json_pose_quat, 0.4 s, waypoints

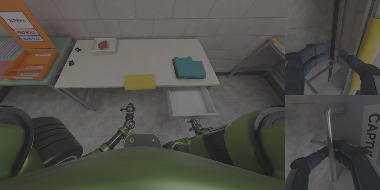R 302 -478 652, 79 2 -62, 62 1 79, 0, tips 0 -6 142, 12 -1 143, -12 -2 143. L 449 99 755, 77 1 -64, 64 0 77, 22, tips 0 20 146, 12 -19 147, -12 -19 147. Base. Head 0 62. Camera 96 -2 1575, 47 0 -88, 0 -100 0
{"right": {"position": [0.302, -0.478, 0.652], "rotation": [0.307, 0.629, 0.642, 0.314], "gripper": 0.000, "thumb": [0.000, -0.006, 0.142], "index": [0.012, -0.001, 0.143], "middle": [-0.012, -0.002, 0.143]}, "left": {"position": [0.449, 0.099, 0.755], "rotation": [0.298, 0.639, 0.643, 0.300], "gripper": 0.022, "thumb": [0.000, 0.020, 0.146], "index": [0.012, -0.019, 0.147], "middle": [-0.012, -0.019, 0.147]}, "base": [0.000, 0.000, 0.000], "head": [-0.001, 1.083]}

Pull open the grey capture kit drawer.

{"right": {"position": [0.288, -0.478, 0.655], "rotation": [0.306, 0.629, 0.642, 0.313], "thumb": [0.000, 0.018, 0.127], "index": [0.012, -0.016, 0.133], "middle": [-0.012, -0.018, 0.133]}, "left": {"position": [0.448, 0.099, 0.756], "rotation": [0.298, 0.638, 0.643, 0.300], "gripper": 0.023, "thumb": [0.000, 0.021, 0.145]}, "head": [-0.002, 1.083]}
